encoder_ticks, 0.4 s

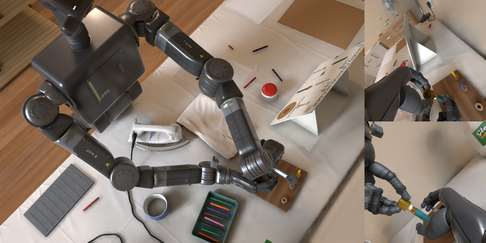R joints 46 -3 -79 44 94 32 48, 604 155 79, 41 91 0, 91 -41 0, 35, tips 15 22 124, 24 72 125, 6 72 125, -10 40 66, -22 39 60. L joints 79 0 -77 36 43 -112 127, 603 159 148, -1 1 -100, 13 -99 -1, 17, tips 15 -30 125, 23 -63 125, 7 -61 126, -10 -42 57, -22 -41 52. Torso joints 303. Base. Camera 794 -282 1270, -41 29 -86, 75 65 -14
2566,2012,1153,2552,3116,2415,2589,35,15,22,124,24,72,125,6,72,125,-10,40,66,-22,39,60,2950,2054,1172,2456,2539,778,3492,17,15,-30,125,23,-63,125,7,-61,126,-10,-42,57,-22,-41,52,303,0,0,2048

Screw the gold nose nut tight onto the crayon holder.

2566,2012,1153,2553,3116,2415,2589,36,15,21,124,24,72,125,6,72,125,-9,40,66,-21,40,60,2961,2059,1178,2469,2541,761,3489,2,15,-38,123,23,-59,124,6,-57,124,-10,-42,57,-21,-40,53,303,0,0,2048
